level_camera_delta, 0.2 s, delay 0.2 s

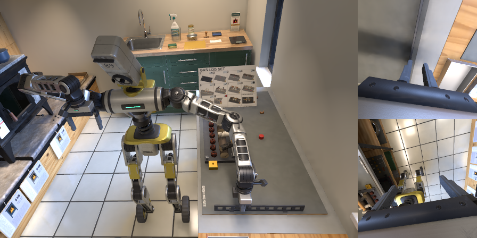R -453 606 802, 0 100 0, -100 0 5, 110. L 193 955 611, 0 100 0, -6 0 -100, 27. Base. Camera 1037, -5 60 80, 100 9 0

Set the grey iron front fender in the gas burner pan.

R500500500 L577513515500501500500 B500500500
